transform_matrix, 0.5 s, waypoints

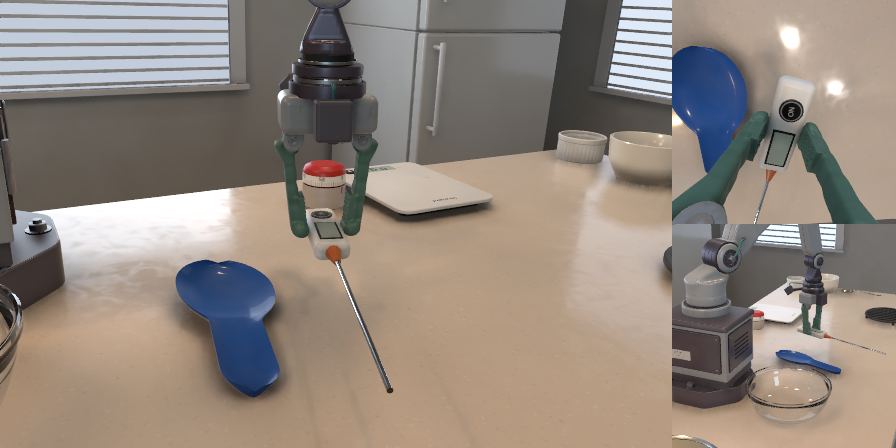R 338 -179 83, 1 0 -100, 94 -34 1, 32. Camera 64 -682 290, 46 82 -35, 87 -48 3
matrix: 0.336 0.942 0.011 0.338 0.942 -0.336 -0.004 -0.179 0.000 0.012 -1.000 0.083; gripper: 0.032

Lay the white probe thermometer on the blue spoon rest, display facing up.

matrix: 0.225 0.974 -0.006 0.247 0.974 -0.225 -0.001 -0.170 -0.002 -0.006 -1.000 0.054; gripper: 0.023
